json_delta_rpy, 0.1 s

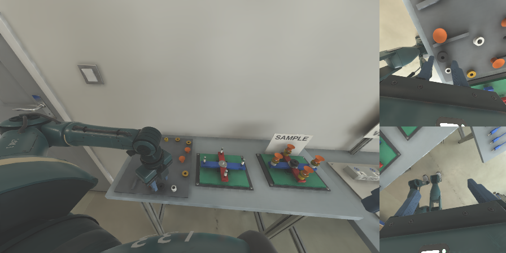R 331 -279 258, 0 0 -100, 0 -100 0, 110. L 286 240 60, 1 0 -100, 98 -20 1, 40. Base. Camera 108 36 505, 72 33 -61, 42 -91 0

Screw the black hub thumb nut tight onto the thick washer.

{"left": {"position": {"x": 0.2, "y": 0.3, "z": -2.4}}}
